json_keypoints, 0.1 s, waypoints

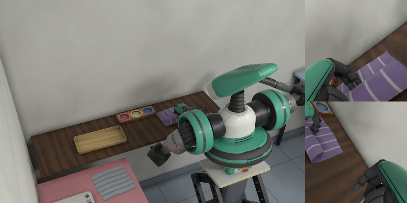R 486 -229 139, 1 0 -100, 86 52 1, 18, tips 15 24 125, 15 70 126, 7 43 74, -10 40 66, -21 39 60. L 515 9 36, 37 1 -93, -93 -2 -37, 39, tips 15 -16 125, 24 -71 126, 7 -70 126, -9 -41 57, -21 -41 52. Base. Camera -933 825 1403, 73 -32 -61, -39 -92 0
{"right": {"points": [485.2, -229.6, 259.4, 469.8, -239.2, 139.2, 502.3, -219.7, 139.5], "thumb": [14.8, 23.7, 124.8], "index": [15.2, 69.9, 125.5], "middle": [6.6, 43.3, 73.7], "ring": [-9.9, 40.5, 66.1], "little": [-21.5, 38.8, 59.8]}, "left": {"points": [470.7, 8.3, 147.3, 486.9, 8.5, 24.8, 542.2, 10.0, 46.4], "thumb": [14.8, -15.8, 124.9], "index": [23.8, -70.6, 125.8], "middle": [6.6, -69.8, 125.7], "ring": [-9.4, -40.9, 57.2], "little": [-21.5, -40.9, 52.3]}, "base": [0.0, 0.0, 0.000]}

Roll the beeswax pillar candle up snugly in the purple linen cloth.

{"right": {"points": [486.9, -228.6, 259.2, 470.2, -239.0, 139.4, 502.5, -219.6, 139.1], "thumb": [15.1, 24.2, 124.2], "index": [15.0, 70.1, 125.8], "middle": [6.5, 43.1, 73.9], "ring": [-9.9, 40.5, 66.3], "little": [-20.9, 38.9, 59.2]}, "left": {"points": [486.5, 8.0, 152.1, 494.1, 8.5, 30.3, 537.2, 9.5, 41.1], "thumb": [15.1, -27.3, 123.9], "index": [22.9, -64.0, 125.0], "middle": [6.3, -63.9, 124.7], "ring": [-10.4, -42.7, 57.5], "little": [-21.2, -40.9, 52.1]}, "base": [-0.4, -0.7, 0.001]}
